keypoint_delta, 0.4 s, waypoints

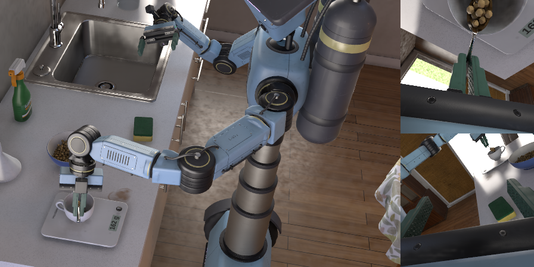R -35 1138 1739, -10 7 -99, -92 37 11, 110. L -206 1251 1088, -5 94 -33, 99 10 14, 6. Camera 1371, 7 65 75, 99 -10 0

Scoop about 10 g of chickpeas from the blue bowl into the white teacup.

R500500500 L508506539475470442486468448
